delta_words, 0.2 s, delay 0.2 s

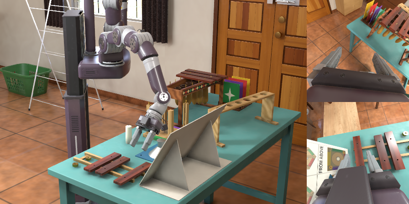R -59 794 1777, -43 72 -54, -80 -2 60, 51. L -22 667 2812, 75 65 -7, -6 -3 -100, 94. Base. Camera 926, 0 32 95, 100 0 0

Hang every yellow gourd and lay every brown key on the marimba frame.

R down 46 tipaway 0 L right 0 tipaway 0 B500500500
